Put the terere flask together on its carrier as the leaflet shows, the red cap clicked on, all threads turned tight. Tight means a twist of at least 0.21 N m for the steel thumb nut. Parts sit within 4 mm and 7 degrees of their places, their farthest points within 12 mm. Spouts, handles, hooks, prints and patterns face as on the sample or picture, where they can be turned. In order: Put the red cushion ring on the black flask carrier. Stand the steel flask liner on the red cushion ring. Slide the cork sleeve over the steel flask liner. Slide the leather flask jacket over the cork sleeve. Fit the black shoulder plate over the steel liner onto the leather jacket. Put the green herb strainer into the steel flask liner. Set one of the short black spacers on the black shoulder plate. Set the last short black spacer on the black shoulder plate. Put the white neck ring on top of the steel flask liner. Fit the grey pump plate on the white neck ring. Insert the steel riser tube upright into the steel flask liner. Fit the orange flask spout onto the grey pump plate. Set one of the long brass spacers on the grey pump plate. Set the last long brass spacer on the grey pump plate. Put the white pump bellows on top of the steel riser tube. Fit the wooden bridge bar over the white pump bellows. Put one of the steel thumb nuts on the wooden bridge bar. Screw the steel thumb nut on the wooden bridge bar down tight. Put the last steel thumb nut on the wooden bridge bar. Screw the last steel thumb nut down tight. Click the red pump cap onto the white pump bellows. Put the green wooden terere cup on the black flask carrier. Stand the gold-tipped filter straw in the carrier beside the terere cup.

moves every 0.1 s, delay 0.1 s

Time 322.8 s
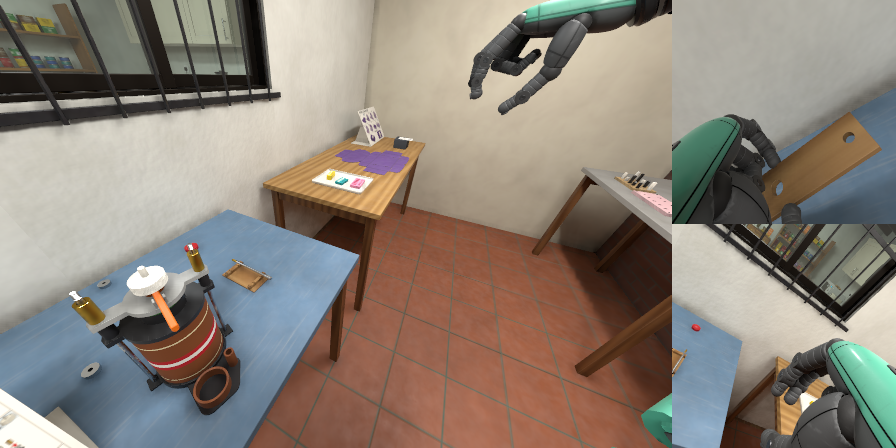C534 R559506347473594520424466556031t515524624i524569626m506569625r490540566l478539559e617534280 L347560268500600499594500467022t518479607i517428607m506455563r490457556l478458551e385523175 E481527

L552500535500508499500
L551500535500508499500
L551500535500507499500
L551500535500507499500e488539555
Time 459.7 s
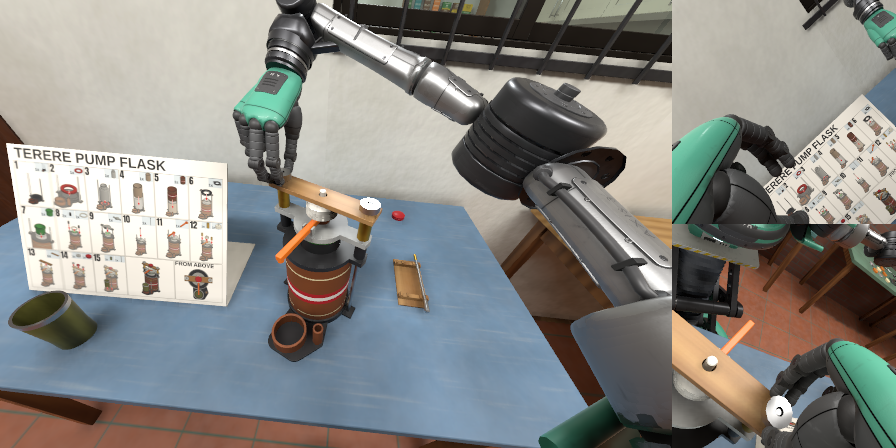C540 R482544334500600500464500407025t515526625i524566626m507567625r490540566l478539560e550519310 L386502277510594533472534410040t515481624i524426626m506426625r490459566l479461560e378531191 E481527

Rt503525492i498487496m499488496
R500499500500502500500t502518494i499491497m500491496r500500497l501500497
R500499500500511500500t501519494i498490497m500490496r500500497l501500497
R501499500500523500500e525497501
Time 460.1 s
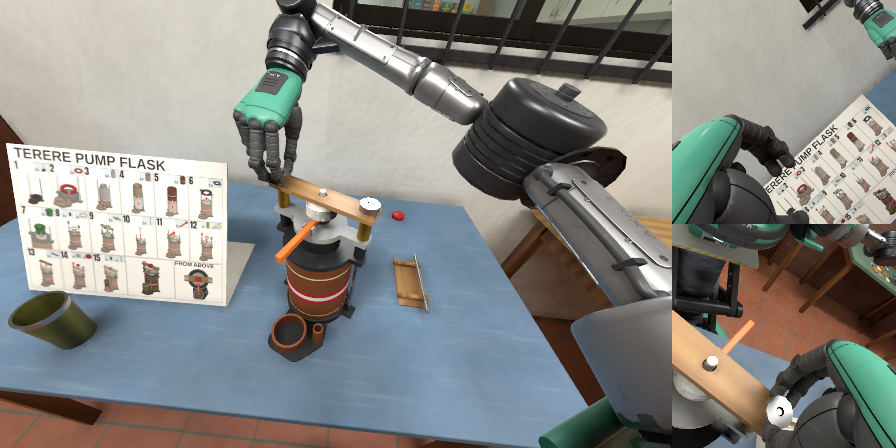C540 R482544334500600500463500407022t515528624i524565625m506565625r491540563l479539556e550519310 L386502277510594533472534410040t515481624i524426626m506426625r490459566l479461560e378531191 E481527

R501499500500537500500r499500497l500500498
R501499500500548500500t502520494l500500498
R501499500500553500500t502523493i499488497m499488496r500501497l500501498e553495490
R501499499500555501500t503525491i498487496m499487495
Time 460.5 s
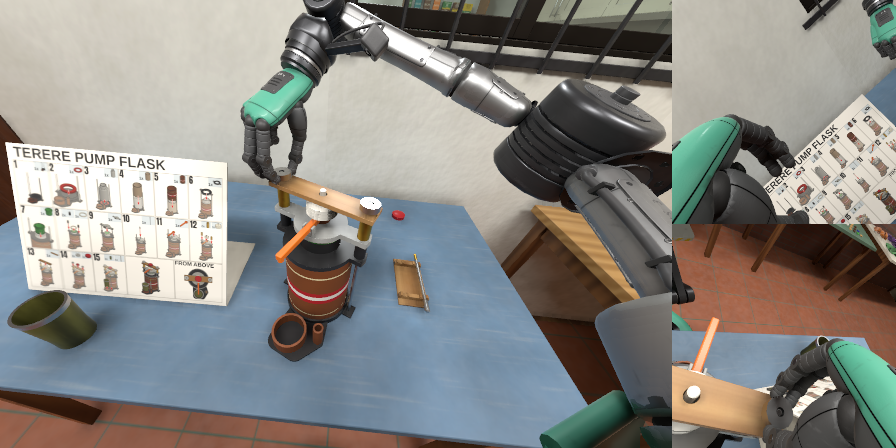C540 R482544333501600500424501436022t515528624i523565625m506565625r490540559l479539553e565518309 L386502277510594533472534410040t515481624i524426626m506426625r490459566l479461560e377531191 E481527

R501499499500555501500t503527490i498486495m499486494r500501498l500501499e541485483
R501499499500555501500m500486494r499501499l500501499
R500499499500554500500
R500499498500554500500e508472484
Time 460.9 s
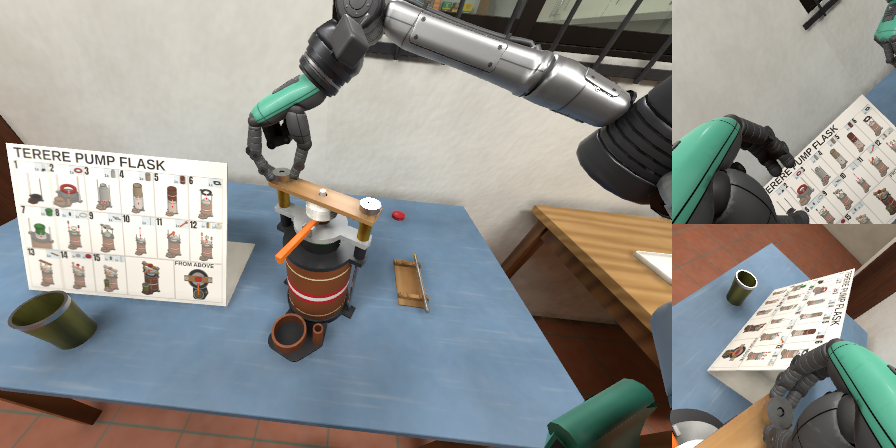C540 R482545333501600499400501509021t515529624i524564625m506565625r490541557l479540552e582513303 L386502277510594533472534410040t515481624i524426626m506426625r490459566l479461560e377531191 E481527

R500499498501555500500i498487496r500501499l500501499
R499499498501555500500
R499499498501555500500e473466491
R499499498500555499500
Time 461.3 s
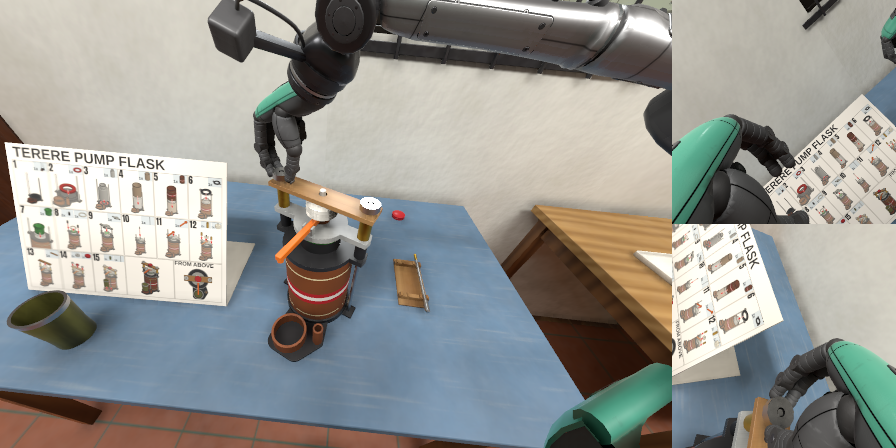C540 R482545333500600499436501577021t513529624i524564625m506565625r490542556l478542551e582501297 L386502277510594532472534410040t515481624i524426626m506426625r490459566l479461560e377531191 E481527

R499499499500555499500e454470492
R499499499501555499500t506526491m499484494r500501500
R499499499501555499500e446482493
R499499499500555499500
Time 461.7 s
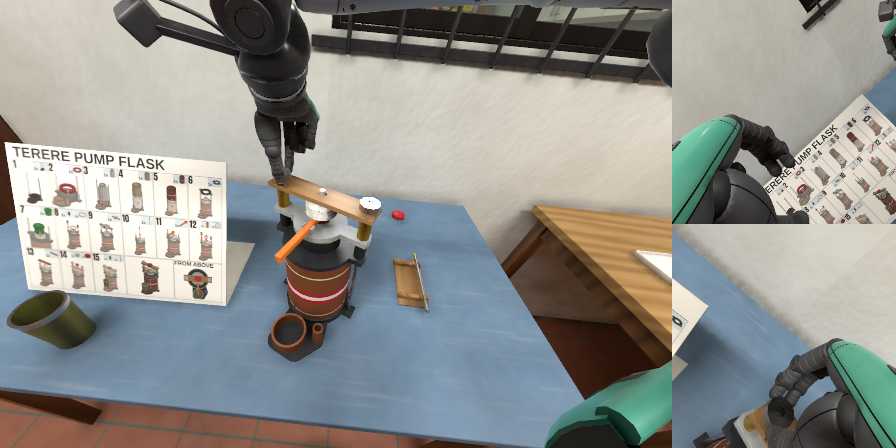C540 R482544333499600500509501600021t513529624i524564625m506565625r490542556l478542551e565489294 L386501277509594532472534410040t515481624i524426626m506426625r490459566l479461560e377531191 E481527

R498499499500555499500
R498499499500553499500e450504497
R498499499500544499500
R499499499500532499500
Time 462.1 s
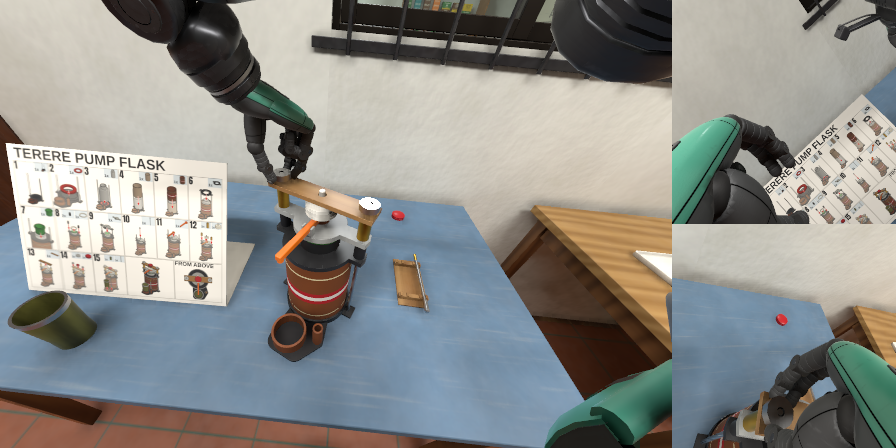C540 R482545333500600500577500564021t514529624i524564625m506565625r490543556l478542551e544488293 L386502277509594533472534410040t515481624i524426626m506426625r490459566l479461560e377531191 E481527

R499499499500518500500t507525490i497486495m500484493
hold
hold
hold
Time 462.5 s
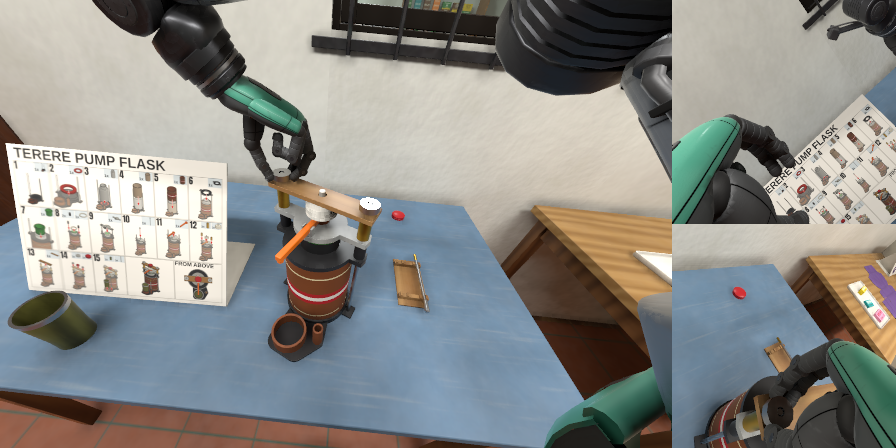C540 R482545333500600501592500538021t515529624i524564625m506565625r490543556l478542551e537490293 L386502277509594533472534410040t515481624i524426626m506426625r490459566l479461560e377531191 E481527

R499499500t504520494i498489497m499488496
R500499500500498500500t501507499i499496499m500496499
R500499500500494500500t500499500i500501500m500501500
R500499500500487500500t500499500i500501500
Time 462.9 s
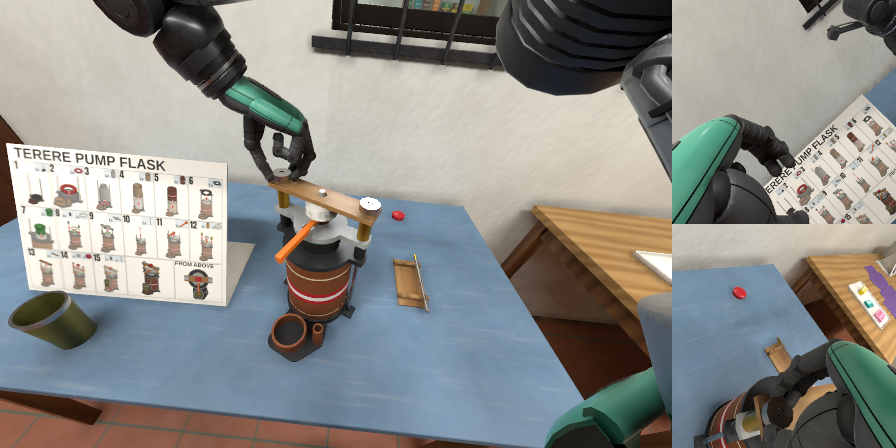C540 R482545333500600501592500539022t515528624i524565625m506565626r490543556l478542551e537490293 L386502277509594533472534410040t515481624i524426626m506426625r490459566l479461560e377531191 E481527

R499499500500475500500t500499500i500502500m500502500e517492497
R499498499500464500500t500498500i500502500m500502500
R500498498500456500500t500495500i500505500m500505500r500499501l500499501
R500498498500452500500t500494500i500506500m500507500r500500503e544497502
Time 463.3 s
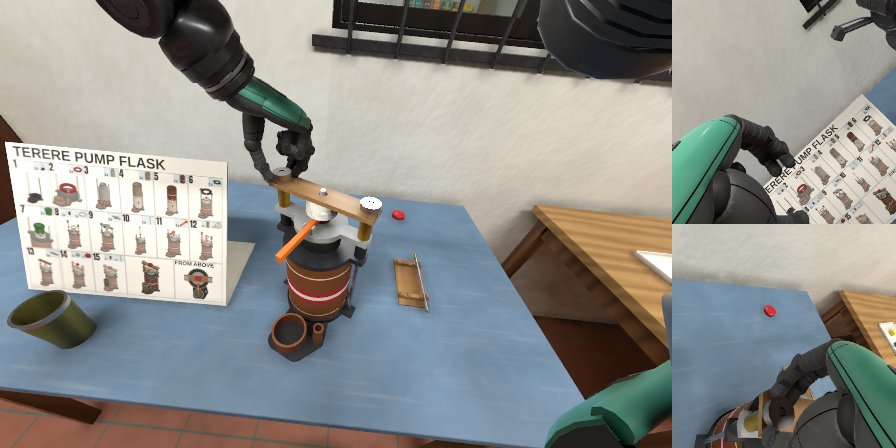C540 R482544333500600500574500567027t515526624i524567626m506568626r490543556l478542551e545487293 L386501277510594532472534410040t515481624i524426626m506426625r490459566l479461560e378531191 E481527

R501499499500450500500m500506499r500499504l500499504
R501499499500449500500m500502500r500497504l501499503
R501500499500449500500m500499500r500497504l501499506e548517505
R501500500500449500500r500498504
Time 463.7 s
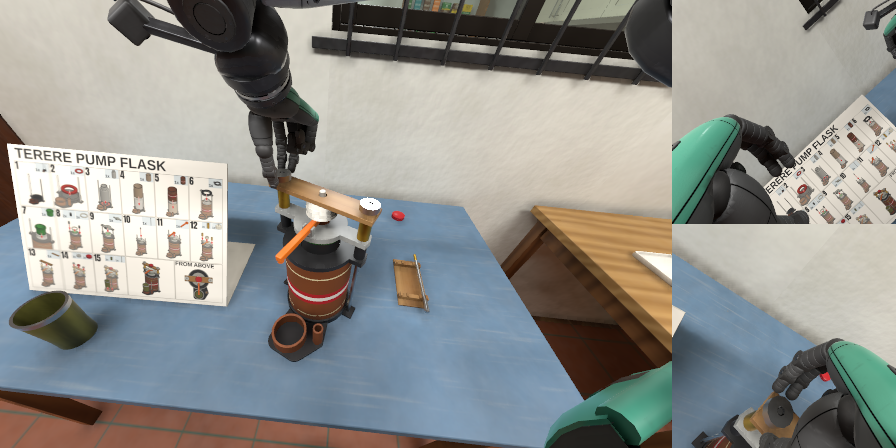C540 R482544333500600500511500599039t515521624i524573626m506575625r490541560l478540554e564489295 L386502277510594533472534410040t515481624i524426626m506426625r490459566l479461560e378531191 E481527

R501500501500449500500r500500502l500499504e541525505
R502500501499449500500r500500502l500500502
R501500500499449501500
R501501501499449501500r500500502
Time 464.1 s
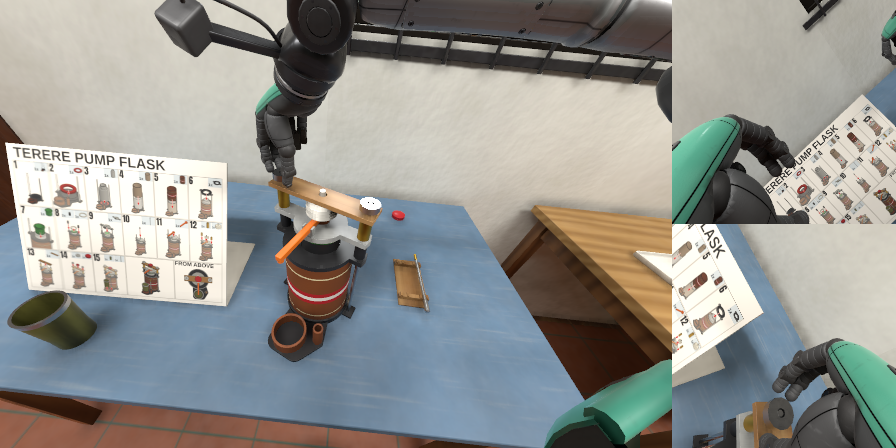C540 R482544332501600500440501580038t515520624i524573626m506573625r490539564l478539559e580499297 L386502277510594533472534410040t515481624i524426626m506426625r490459566l479461560e377531191 E481527

R501501503500449501500r500501501e505527511
R501501502499449500500r500501501
R500501501499449500500
R499501501499450500500
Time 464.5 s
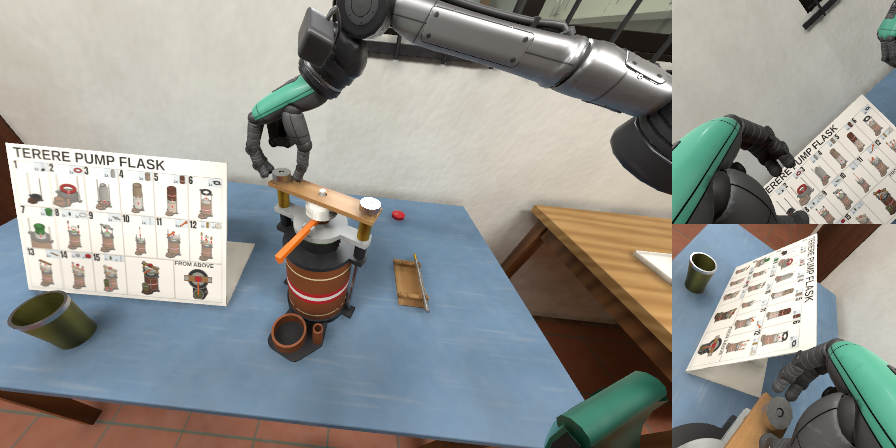C540 R482544333501600500402501519038t515520624i524573626m506573625r490540566l479539559e583511301 L386502277509594533472534410040t515481624i524426626m506426625r490459566l479461560e377531191 E481527

R499501501500458501500e474513513
R500501500500469501500
R500500499500483500500
hold
